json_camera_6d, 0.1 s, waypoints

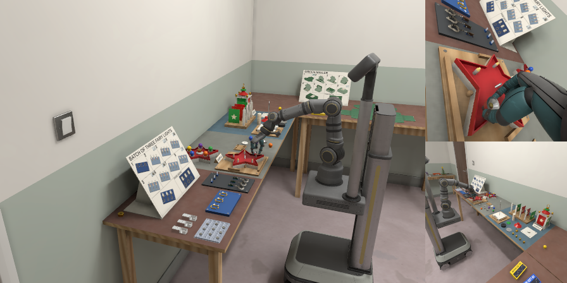R 246 61 2003, 1 93 37, -97 10 -24, 13, tips 13 22 104, 12 57 105, 5 37 56. Base. Camera 1640, -1 -93 -37
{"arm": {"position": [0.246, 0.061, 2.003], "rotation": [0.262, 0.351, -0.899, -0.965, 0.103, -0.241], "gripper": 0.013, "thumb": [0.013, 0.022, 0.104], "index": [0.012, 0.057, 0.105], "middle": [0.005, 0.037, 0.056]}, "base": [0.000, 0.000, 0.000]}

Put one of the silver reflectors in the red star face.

{"arm": {"position": [0.246, 0.073, 2.008], "rotation": [0.251, 0.352, -0.902, -0.968, 0.097, -0.232], "gripper": 0.000, "thumb": [0.013, 0.026, 0.103], "index": [0.013, 0.053, 0.104], "middle": [0.005, 0.037, 0.055]}, "base": [0.000, 0.000, 0.000]}
